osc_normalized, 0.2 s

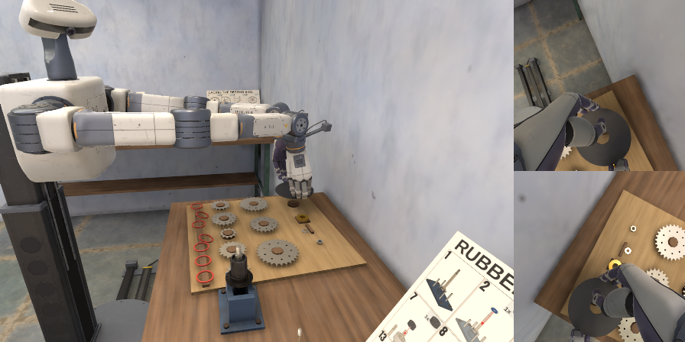R 757 -51 122, 19 67 -72, 5 -74 -67, 31, tips 23 57 117, 21 99 126, 5 107 125, -13 106 121, -28 102 103. L 753 11 121, 29 -63 -72, 7 -74 67, 30, tips 24 -58 116, 21 -99 126, 5 -107 125, -13 -106 121, -28 -102 103. Base. Camera 455 -974 526, 14 92 -36, 99 -15 0

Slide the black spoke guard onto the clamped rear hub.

[0.000, 0.000, 0.000, 0.000, 0.000, 0.000, 0.40, 0.000, 0.000, 0.000, 0.000, 0.000, 0.000, 0.000, 0.000, 0.000, 0.000, 0.000, 0.000, 0.000, 0.000, 0.000, 0.000, 0.000, 0.000, 0.000, 0.000, 0.000, 0.40, 0.000, 0.000, 0.000, 0.000, 0.000, 0.000, 0.000, 0.000, 0.000, 0.000, 0.000, 0.000, 0.000, 0.000, 0.000, 0.000, 0.000, 0.000]
